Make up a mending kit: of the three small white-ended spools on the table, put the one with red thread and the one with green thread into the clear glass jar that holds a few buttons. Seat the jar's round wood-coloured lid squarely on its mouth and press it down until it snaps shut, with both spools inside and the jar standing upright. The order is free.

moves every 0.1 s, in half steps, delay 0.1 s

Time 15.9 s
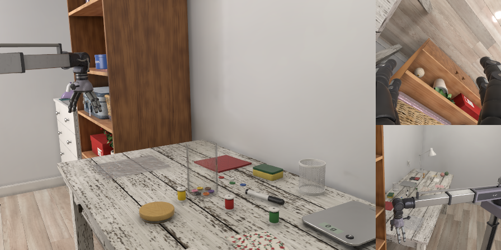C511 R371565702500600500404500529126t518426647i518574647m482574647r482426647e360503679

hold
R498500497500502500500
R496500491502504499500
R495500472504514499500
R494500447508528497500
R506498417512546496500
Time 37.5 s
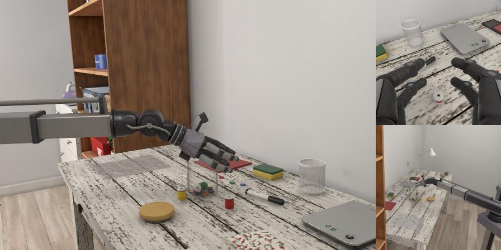C511 R527577501587548502502500400040t518472647i518528647m482528647r482472647e448548499

R500552500e501546502
R500554500e501546502
R500552500e501548502
R500546500e498546501
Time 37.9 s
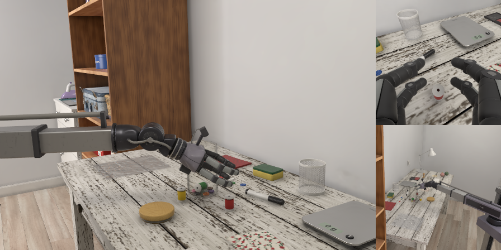C511 R527589501588548502502500400040t518472647i518528647m482528647r482472647e448558499

R500534500e496542501
R500518500e497524500
hold
hold
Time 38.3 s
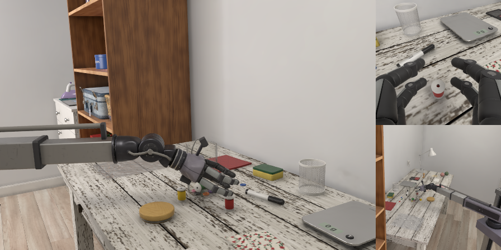C511 R527592501588547502502500400040t518472647i518528647m482528647r482472647e447563499

R500502500
R503508500501500504500
R506522501501500512500
R506532501498500518500
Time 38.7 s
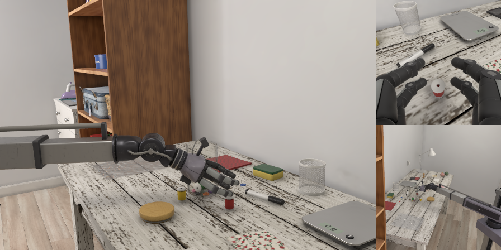C511 R527594501586550502502500400040t518472647i518528647m482528647r482472647e449563499

R506536501498502521500
R506536501500502520500
R506526501502500516500
R503516500500500510500
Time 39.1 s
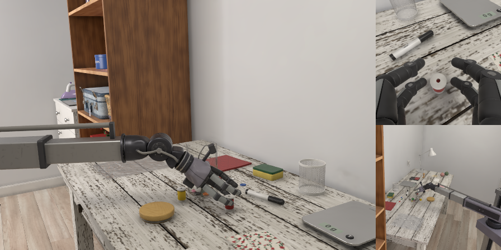C511 R528601501579561502502500400040t518472647i518528647m482528647r482472647e455563500

hold
hold
hold
Rt500506500i500495500m500495500r500505500
hold
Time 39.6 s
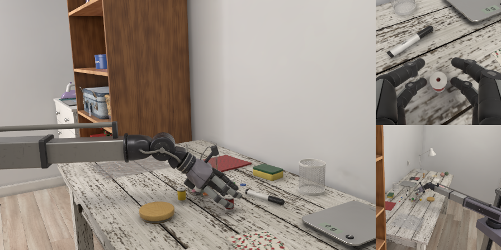C511 R528602501578563501502500400039t518473647i518528647m482528647r482472647e455563500

Rt500506500i500495500m500495500r500505500
Rt500506500i500495500m500495500r500505500
Rt500506500i500495500m500495500r500505500
Rt500506500i500495500m500495500r500505500
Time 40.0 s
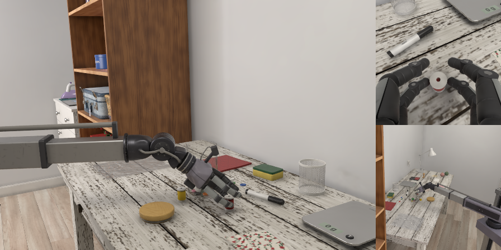C511 R528602501578563501502500400024t518482647i518521647m482521647r482479647e455563500

Rt500506500i500495500m500495500r500505500
Rt500506500i500495500m500495500r500505500
Rt500506500i500495500m500495500r500505500
Rt500506500i500495500m500494500r500505500
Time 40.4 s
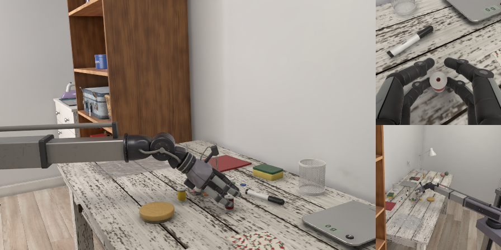C511 R528601501578563501502500400011t518489647i518516647m482516647r482484647e455563500

Rt500506500i500495500m500497500r500501500
Rt500505500i500495500m500500499
Ri500495500m500500499
Ri500495500
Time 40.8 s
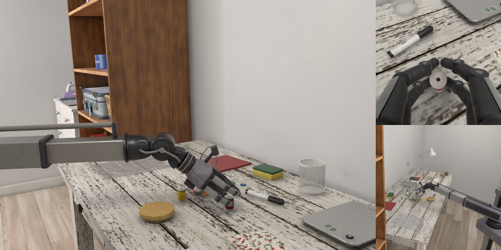C511 R528601501578563501502500400000t518495647i518510647m482515647r482484647e455563500

Ri500494500
Rt500503498i500497498m500496498r500505498
Rt500507497i500492496m500491497r500510497
Rt500505498i500496497m500494498r500507498
Rr500506498
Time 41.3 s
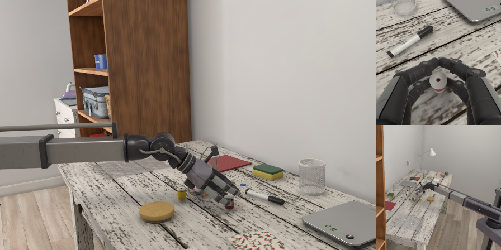C511 R528602501578563501502500400000t518496646i518508647m482515646r482486647e455563500

R500498500
R500488500i500495498e500488497
R500474500e502474499
R500460500e500460497
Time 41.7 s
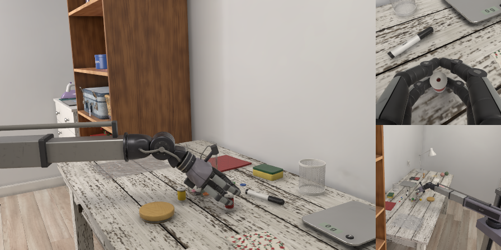C511 R528599501578563501502500400000t518496647i518509647m482515646r482486647e455561500

R500448500e497456500
R500438500t500503498e494454499
R500440500i500496498e494454499
R500448500e499454498
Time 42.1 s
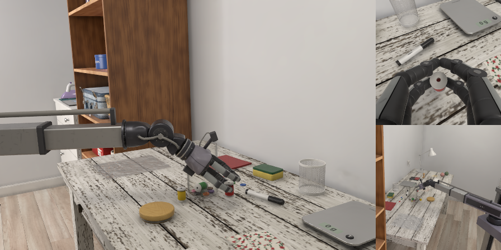C511 R528587501579561501502500400000t518496646i518509646m482515646r482486647e454551500

R500448500t500502499e502454499
R500448500e502454499
R500446500e499452498
R500448500e502454499
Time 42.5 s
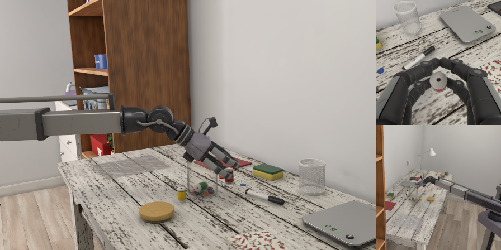C511 R528578501579561501502500400000t518496646i518509646m482515646r482486647e455541500

R500448500e499454498
R500446500e499454498
R500450500e502454499
R500458500e504454499
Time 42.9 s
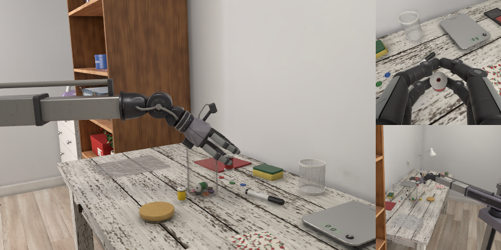C511 R528567501579562501502500400000t518496646i518509646m482515646r482486647e455531500

R500470500e506464498
Re504482499
R500498500
hold
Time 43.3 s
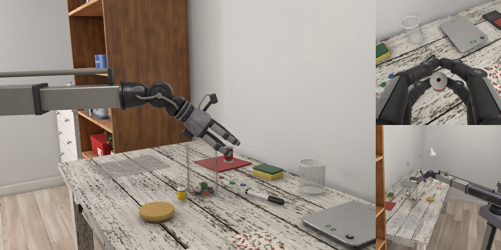C511 R528565501578563501502500400000t518496646i518509646m482515646r482486647e455526500

hold
hold
R498494504500498497500
R494488512500498493500
R485474533501496484500
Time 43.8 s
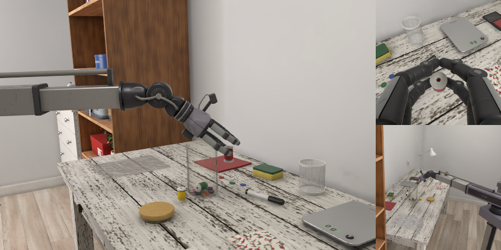C511 R528563503580560502503500400000t518496646i518509646m482515646r482486647e454526500

R473464554502494479500
R461462575502492479500
R452466591502488482500
R448478599501488487500
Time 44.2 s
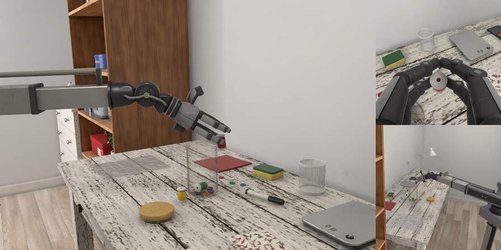C511 R521556517587549507508500400000t518496646i518509646m482515646r482486647e442526510

R448490592501488494500
R453496578500490500500i500497499
R461498562500490500500t500502499
R476500539
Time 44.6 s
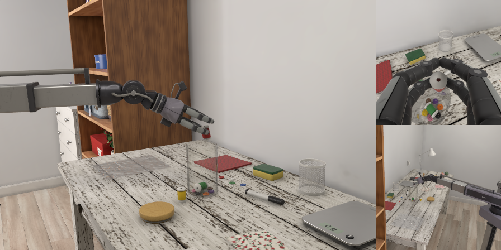C511 R510555535587547514516500401000t518496646i518509646m482515646r482486647e433526521

R488502518
R496502508
hold
hold
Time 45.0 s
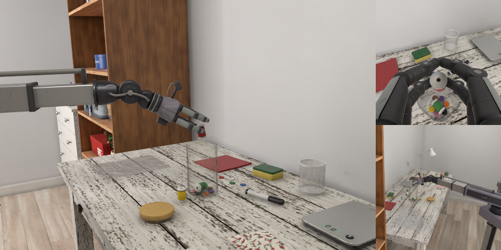C511 R509555536587547515516500401000t518496646i518509646m482515646r482486647e431526523

hold
R500504500500498503500
R502510499499498506500
R504526499498500514500
R506540501496500522500
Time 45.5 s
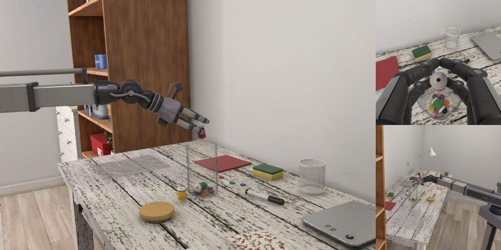C511 R510557536585551515517500401000t518496646i518509646m482515646r482486647e433526523

R507546503495500528500
R506544501494500526500
R504532502495500521500
R503518500498500511500
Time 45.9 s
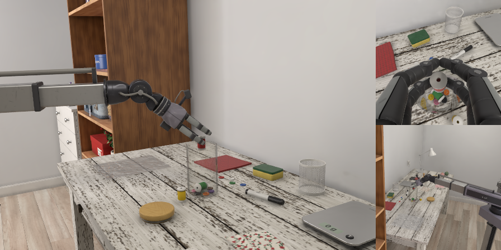C511 R511566536575565513517500401000t518496646i518509646m482515646r482486647e440526524

Rt500496499i500502499m500499499r500502498
R500502500t500485500i500511500m500505500r500495499
Rt500479501i500517501m500509500r500490500
Rt500483501i500515501m500510500r500489501
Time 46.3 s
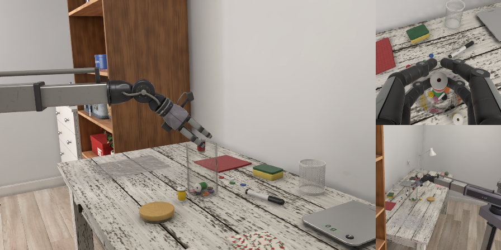C511 R511567536574567513517500401018t518483646i518517646m482519646r482482646e441526524

Rm500507500
Rm500503500r500497500
Ri500501500
Rt500501500i500499500
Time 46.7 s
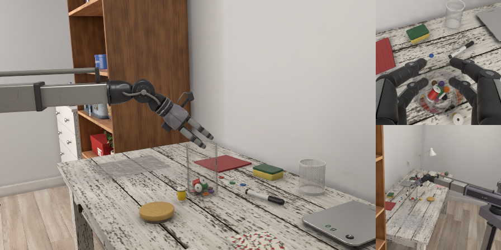C511 R511567536574566513517500401036t518474647i518526647m482525646r482475647e441526524

Ri500499500
hold
hold
hold
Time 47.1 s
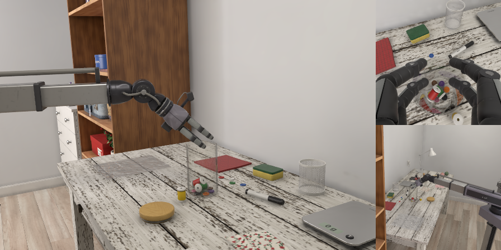C511 R511567536574566513517500401034t518475647i518525647m482525646r482475647e441526524

hold
hold
hold
hold
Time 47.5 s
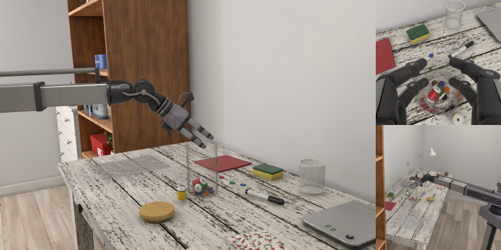C511 R511567536574566513517500401034t518475647i518525647m482525646r482475647e441526524

hold
R500496500500500497500
R497488500501500492500
R494470499503500480500
R492454499505500472500
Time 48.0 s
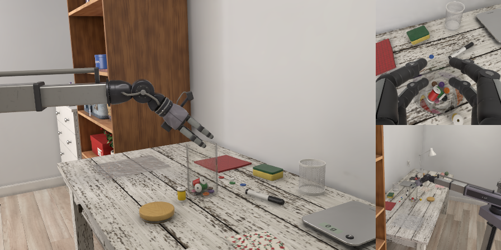C511 R510565536576564513517500401034t518475647i518525647m482525646r482475647e438526524

R492450499505500472500
R492458496504500475500
R489474485502502486500
R482488471503504493500t500497500i500503500m500503500r500497500
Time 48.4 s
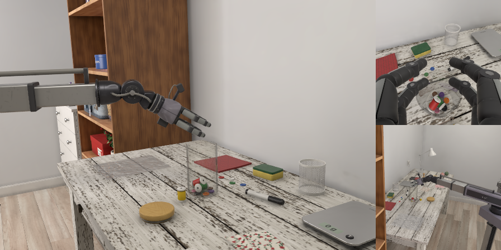C511 R509556536586549515517500401034t518475647i518525647m482525646r482475647e431526522

R467496450500506497500t500491500i500508500m500508500r500492500
R452500433500508500500t500486500i500514500m500513500r500486500
R442502423498508501500t500484500i500517500m500517500r500483500
R439508418500510503500t500483500i500518500m500518500r500482500
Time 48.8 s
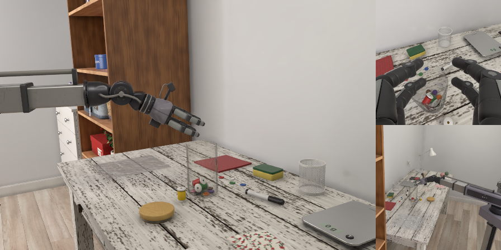C511 R501555525587547511512500401054t518464647i518534647m482534647r482466647e421526513

R436520418500510510500t500482500i500519500m500519500r500481500
R437532422498510518500t500482500i500519500m500519500r500481500
R435544424498510528500t500483500i500519500m500519500r500481500
R435552426497510534500t500486499i500514499m500514499r500486499
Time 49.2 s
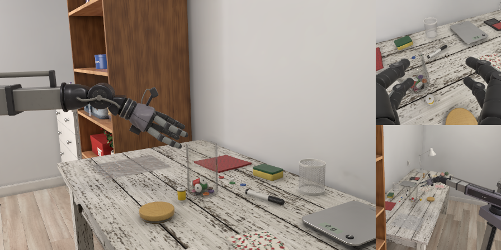C511 R488560508584554505506500400099t518442647i518557647m482557647r482443647e411526502

R439556436499510536500
R450556447499508536500t500496500m500503500
R467554465500506537500t500500501r500499500
R482548478500502537500t500501500
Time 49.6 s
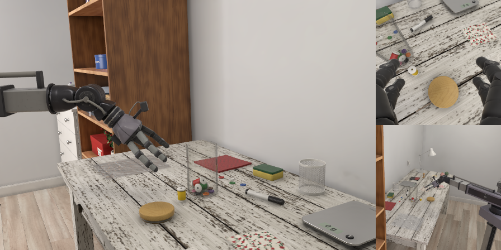C511 R476572495568574500500500400121t518431646i518568646m482568646r482432646e410526495

R494544492500502537500t500501500
R500540497500500537500
R506536501500500537500
R504532499501500539500
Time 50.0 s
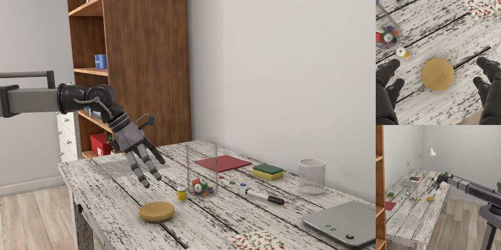C511 R474582493544590499499500400120t518432647i518568646m482568647r482432646e422526494

R503526500501500539500
R503522500500500537500
R506518501501500536500
R506512501501500536500
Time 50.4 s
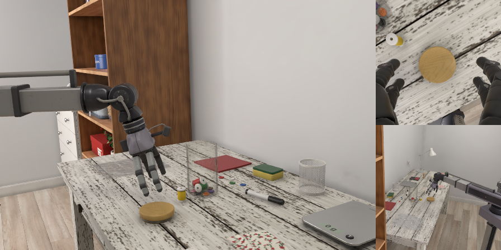C511 R474586493522597500499500400120t518432647i518568646m482568647r482432646e437526494

R504508499501500532500
R503504500500500524500
R500502500499500516500
R500500500499500508500
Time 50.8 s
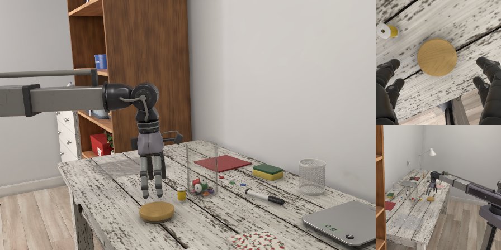C511 R474588494502600500499500400120t518432647i518568646m482568647r482432646e448526494

hold
hold
hold
R500504500
